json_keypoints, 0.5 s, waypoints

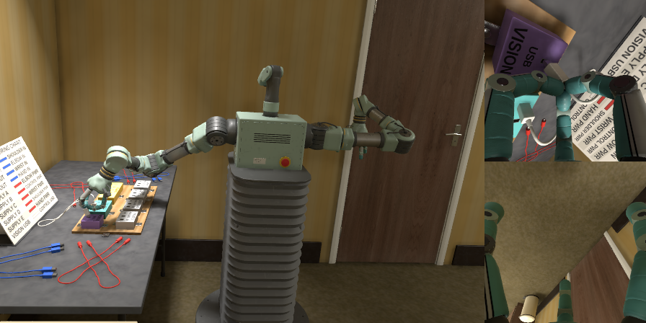R 232 -474 274, 0 0 -100, 100 0 0, 142, tips 0 -82 147, 71 41 147, -71 41 147. L -108 722 84, -12 51 -85, -86 37 35, 3, tips 0 9 133, 10 -5 128, -6 -6 133. Base. Camera -1567 279 719, 96 -11 -27, -9 -99 7
{"right": {"points": [232.4, -474.1, 393.7, 150.9, -474.2, 274.0, 313.0, -474.1, 273.4], "thumb": [0.0, -81.8, 146.7], "index": [70.7, 40.8, 146.7], "middle": [-70.7, 40.8, 146.7]}, "left": {"points": [-93.2, 660.3, 186.3, -117.5, 726.2, 88.3, -97.6, 717.7, 80.4], "thumb": [0.0, 8.6, 133.0], "index": [9.8, -5.1, 128.2], "middle": [-6.3, -6.3, 133.5]}, "base": [0.0, 0.0, 0.000]}

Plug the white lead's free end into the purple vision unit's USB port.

{"right": {"points": [232.2, -473.8, 393.8, 150.9, -474.0, 274.0, 313.0, -473.8, 273.6]}, "left": {"points": [-106.9, 656.5, 183.3, -118.9, 721.7, 82.7, -101.0, 714.2, 77.8], "thumb": [0.0, 1.1, 128.8], "index": [9.0, -5.1, 129.1], "middle": [3.3, 1.7, 126.3]}}
